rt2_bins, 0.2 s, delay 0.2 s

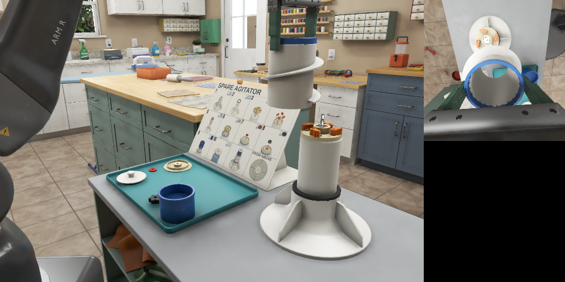R 420 -497 416, 0 0 -100, -59 81 0, 98. Base. Camera -296 -319 437, 95 0 -31, -1 -100 -2

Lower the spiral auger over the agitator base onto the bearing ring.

0 117 114 125 128 128 128 52 128 128 128
